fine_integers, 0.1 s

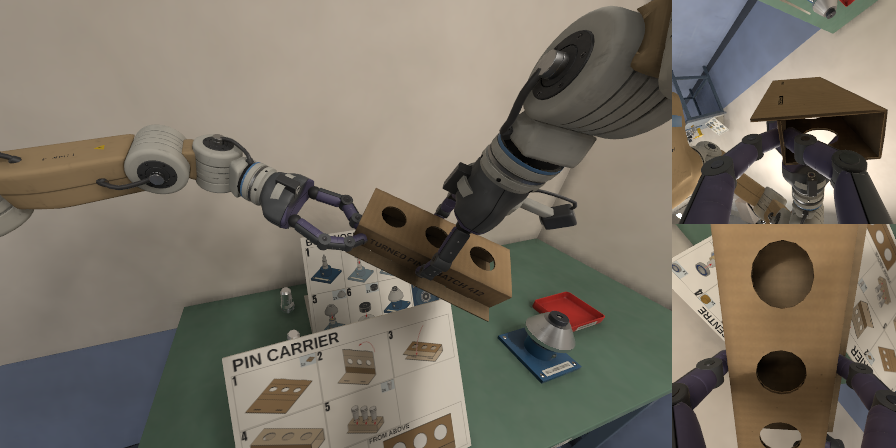R 432 -3 428, 38 32 -87, -93 12 -35, 83, tips 0 -51 146, 0 48 146. L 394 97 447, 3 -94 -34, 93 -10 36, 0, tips 0 5 146, 0 -8 145. Base. Head 19 29. Camera 103 32 629, 82 29 -49, 33 -94 0
43193,-322,42847,-17994,19162,-368,8332,0,-5150,14568,0,4843,14635,39450,9673,44717,16453,11376,-7612,0,0,535,14561,0,-751,14538,0,0,0,3336,5089

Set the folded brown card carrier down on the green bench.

43204,-326,42856,-17992,19164,-364,7835,0,-4850,14568,0,4743,14635,39434,9676,44715,16435,11369,-7639,0,0,-2034,12924,0,2595,12248,28,-3,-1,3336,5089
